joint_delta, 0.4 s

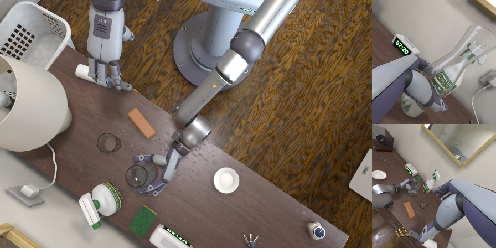R joints -21 17 95 -42 45 39, 557 -200 1095, 0 0 -100, 100 0 0, 106, tips 16 -12 136, 28 115 137, 5 116 138, -18 116 134. L joints -17 93 38 -11 -23 71, 827 -114 800, 43 -87 -22, -90 -44 -1, 92, tips 17 0 138, 28 -107 139, 6 -110 138, -17 -110 134. Camera 739 7 1715, -13 -3 -99, -29 96 1

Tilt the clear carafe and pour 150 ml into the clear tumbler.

R500500500501500500500 L498508484506507496505t500505499i500499499m500503500r500501500
